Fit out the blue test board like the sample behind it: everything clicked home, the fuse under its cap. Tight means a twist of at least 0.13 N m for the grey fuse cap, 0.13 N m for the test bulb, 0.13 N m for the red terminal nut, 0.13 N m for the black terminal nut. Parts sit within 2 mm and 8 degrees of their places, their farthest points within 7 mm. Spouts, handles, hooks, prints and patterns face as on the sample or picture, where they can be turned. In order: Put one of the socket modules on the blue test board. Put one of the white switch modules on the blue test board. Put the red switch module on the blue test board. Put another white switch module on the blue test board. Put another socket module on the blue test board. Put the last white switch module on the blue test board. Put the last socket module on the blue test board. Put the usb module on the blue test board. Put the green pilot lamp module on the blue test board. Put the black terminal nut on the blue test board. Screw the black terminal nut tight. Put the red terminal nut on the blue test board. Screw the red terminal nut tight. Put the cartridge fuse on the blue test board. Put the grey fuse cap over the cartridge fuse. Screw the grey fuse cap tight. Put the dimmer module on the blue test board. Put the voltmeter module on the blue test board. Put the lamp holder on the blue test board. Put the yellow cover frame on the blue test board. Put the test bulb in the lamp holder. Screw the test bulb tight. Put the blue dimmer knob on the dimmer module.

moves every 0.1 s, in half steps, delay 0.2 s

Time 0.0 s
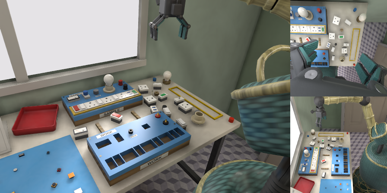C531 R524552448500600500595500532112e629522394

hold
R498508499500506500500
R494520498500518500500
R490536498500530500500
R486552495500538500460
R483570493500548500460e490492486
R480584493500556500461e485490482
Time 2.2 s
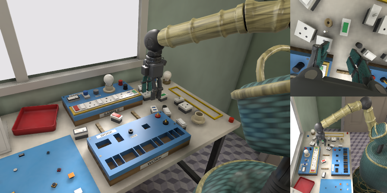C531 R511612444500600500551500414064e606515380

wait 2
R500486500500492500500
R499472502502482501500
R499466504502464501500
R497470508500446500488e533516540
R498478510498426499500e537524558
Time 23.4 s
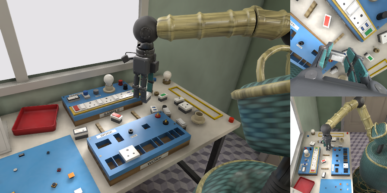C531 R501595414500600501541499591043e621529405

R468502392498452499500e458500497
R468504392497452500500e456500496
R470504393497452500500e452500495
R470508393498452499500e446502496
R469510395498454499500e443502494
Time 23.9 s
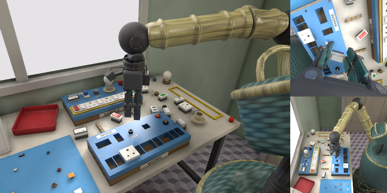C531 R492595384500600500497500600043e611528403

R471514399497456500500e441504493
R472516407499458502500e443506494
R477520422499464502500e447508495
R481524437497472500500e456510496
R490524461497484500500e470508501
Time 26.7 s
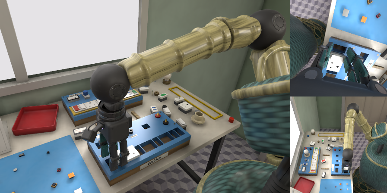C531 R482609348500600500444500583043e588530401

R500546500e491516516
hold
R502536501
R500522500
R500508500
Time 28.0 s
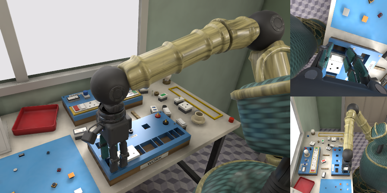C531 R482611348500600500444500583043e587531401

R500502500
hold
hold
hold
hold
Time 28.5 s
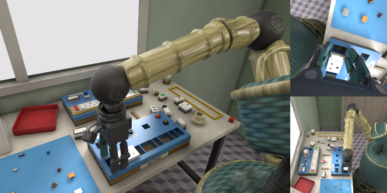C531 R482611348500600500444500583054e587531401

hold
R500486500
R499472502
R500460514500496500500e510502510
R496458534500492500503
R491466562500486500500
R487474584500480500500e512532545
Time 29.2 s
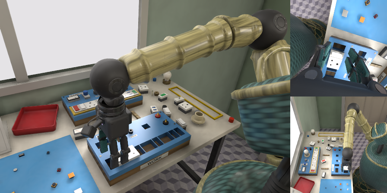C531 R482605349500600500443500582054e589530401

R486486600500476500500e511542557
R484494609500474500500e508544557
R484500609500472500500e506544553
R484506609500474500500e506546551
R486514607502474501500e504546547
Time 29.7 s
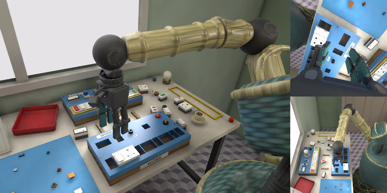C531 R479599372500600499429500570057e592539414

R486520600503476500500e502544543
R487526584503480500500e499540536
R490530566502484501500
R494528543502488501500
R497524522
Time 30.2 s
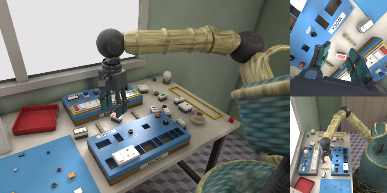C531 R475603399500600499415501552057e593551426

R497516508
R500508503
R500504500500498500500
hold
R500500500500500500500
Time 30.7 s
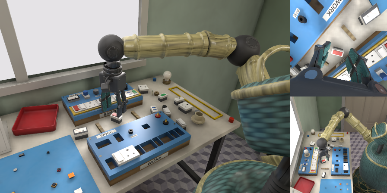C531 R475609406500600500412500548057e593555429

hold
hold
hold
R500506500
R500514500500502500500
R500522500
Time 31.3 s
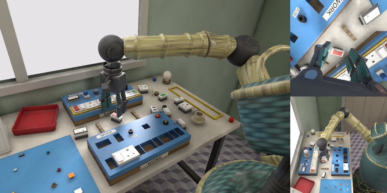C531 R475609406500600500412500547057e593555430

R500528500e498514510
R500530500
R499528502
R500518500
R501512498
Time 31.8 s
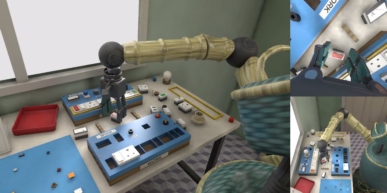C531 R475615406500600500412500548057e593557431

hold
R500500500
R500498500500500500478
hold
hold
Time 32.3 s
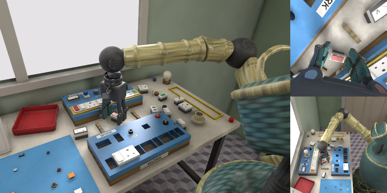C531 R475618406500600500412500548057e593558432

hold
hold
hold
R498486499
R500468497
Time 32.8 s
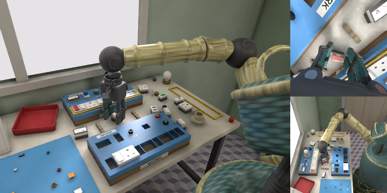C531 R475618406500600500412500548043e593558432

R500452483500504500500e500482486
R501442467500508500500e498474479
R503442443501512498500e494462467
R504444422500516500500e493454458
R504456407500520500500e492452453
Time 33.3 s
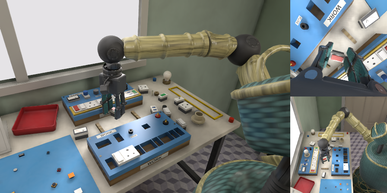C531 R475607401500600500414500551043e593554429

R505464403500522500500e489452450
R503474399500522500500e487454449
R503480395498524499500e486456446
R505488396498524499500e486458446
R505494396500524500500e486460446
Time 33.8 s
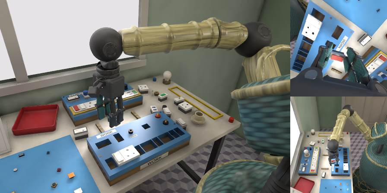C531 R476597375500600501426500567043e590541416

R504504400499522502500
R503512412497520500500
R504522432498516499500
R503530451500510500500
R501532474e489502495
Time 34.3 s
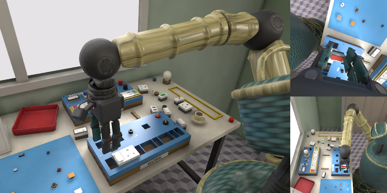C531 R477597349500600500441500581043e586530401

R501526491497502500500
R500516500
R500506500500500500500
hold
hold
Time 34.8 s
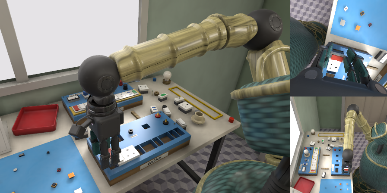C531 R477604344500600499444500583043e584530398

hold
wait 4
R500504500
R502508501
R502510501
R500508500
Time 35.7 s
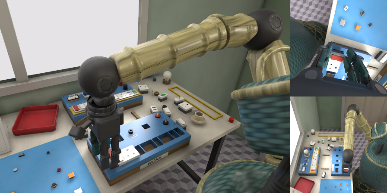C531 R477605344500600500444500583043e583530398

R498510499
R500510500
R500514500
R500516500
R500518500
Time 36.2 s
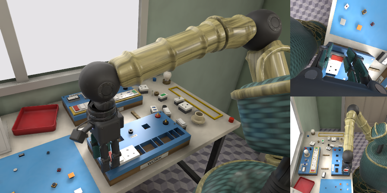C531 R477607344500600500444500583043e583530398

R500524500
R500532500
R500536500e492510511
R500542500e491512513
R500546500
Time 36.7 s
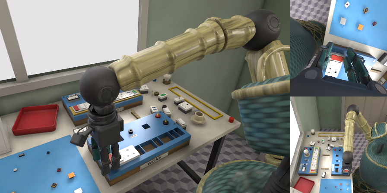C531 R477610344500600501444500583043e582530398

hold
R500536500
R500522500
R500508500
R500500500
R500494500
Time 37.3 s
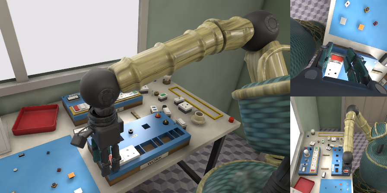C531 R477611344500600500444500583043e582531399

hold
hold
R500496500500500500510
R500500500
hold
hold
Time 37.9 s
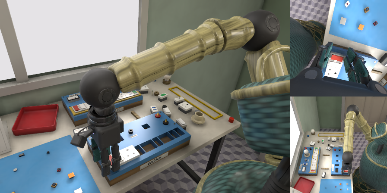C531 R477611344500600500444500583053e582530398

hold
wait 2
R500488500
R502476501e508498503
R513468509e521498508
R527466524500502500507e538498512
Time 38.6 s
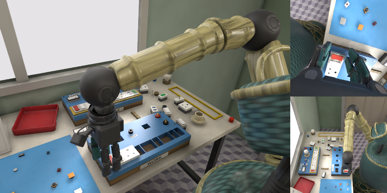C531 R477609344500600500444500583054e582530398

R544470541500504500500e558498522
R560478554500504500500e574502530
R570486564500504500500e584506537
R576490569500504500500e591512537
R578492570501504498500e594516537
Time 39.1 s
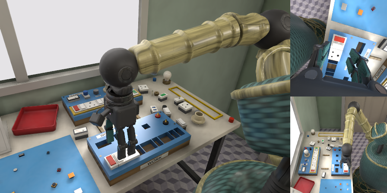C531 R488602354500600500446500584061e595530403

R580496571501506498500e593520534
R579500573e594522530
R579502573501504498500e594526527
R579504573501506498500e592530526
R577508571501506498500e592532523
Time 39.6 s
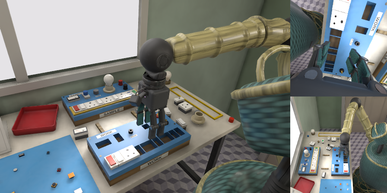C531 R510601374499600500450500586061e621535413

R578510570501504498500e591534520
R576512569501504498500e589538516
R573516566501504498500e584540513
R568520563500504497500e578540511
R556520552500504500500e564536511
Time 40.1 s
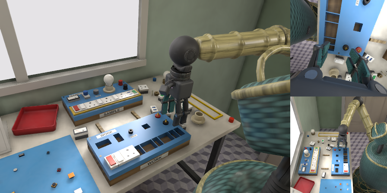C531 R531603393499600500454500589061e646544419

R544522541501504498500e550530509
R529522528501502498500
R516520516
R507514507
hold
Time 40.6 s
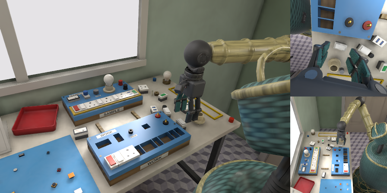C531 R543609404500600500457500590061e662554421

R498502499
hold
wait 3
R499506502
R499514502500502500500
R499520502
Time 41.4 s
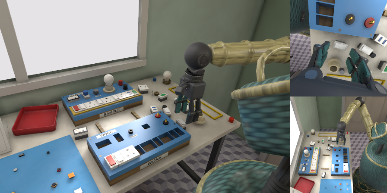C531 R544611405500600500456500590061e663555422

R500522500
R500522500
R500522500
R500516500
R500508500
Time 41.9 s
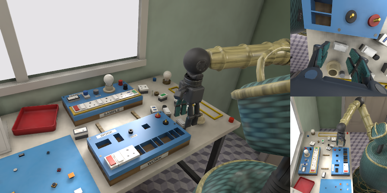C531 R544616405500600500457500590061e663556423

hold
R498500499
R498500499500500500474
hold
R500500500
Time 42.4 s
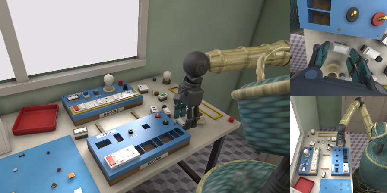C531 R544618405500600500457500590061e663556423

hold
hold
hold
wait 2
R500486500e500500500
R498468499e501496496
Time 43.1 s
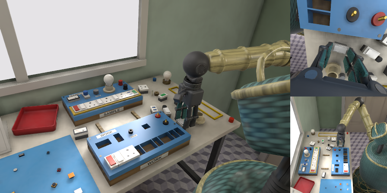C531 R544618405500600500457500590043e663556423

R497450498e500488490
R493440493e494480484
R477436477500498500500e475468483
R458440456500494500500e453458484
R442450440501494498500e434452483
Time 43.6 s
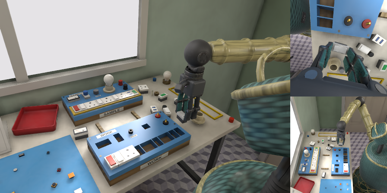C531 R543607404500600500457500590043e663554421

R435464429500494500500e424454483
R430476426500492500500e419456482
R427484424499492502500e415458482
R426494421499492502500e413464481
R428500422499492502500e412468479
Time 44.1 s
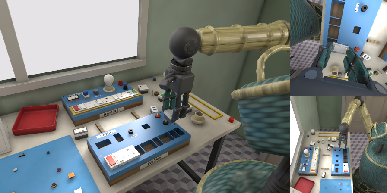C531 R526596386501600501451500587043e645541416

R430508426499492502500e413474481
R434514431499494502500e418480481
R446522445499496502500
R461530458500496500500
R477530477
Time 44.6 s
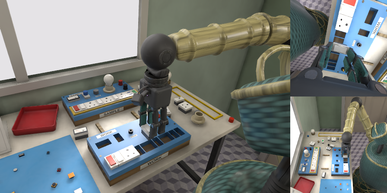C531 R507597366500600500446500584043e621533410

R490526490499498502500
R498518499
R502510501
hold
hold
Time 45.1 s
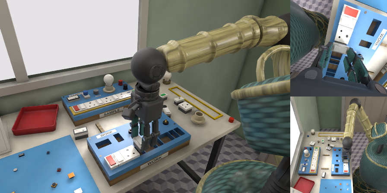C531 R503604362500600500444500583043e613532409

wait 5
R500504500
R500508500
R498510499
R498510499
R500510500
